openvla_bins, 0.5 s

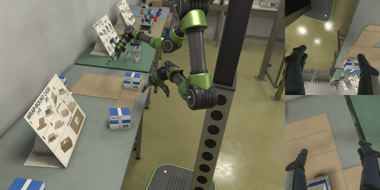R -218 -260 1999, -49 67 56, 34 -44 83, 126, tips 0 -75 146, 12 74 147, -12 74 147. L 76 -16 1601, 2 55 84, -99 -12 10, 126, tips 0 75 146, 12 -74 146, -12 -74 147. Base. Camera 908, 6 -87 -49

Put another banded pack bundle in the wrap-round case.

131 127 128 128 128 129 255 128 128 128 128 128 128 128 128 128 131 128 128 128 128 129 255 128 128 128 128 128 128 128 128 128 156 144 142
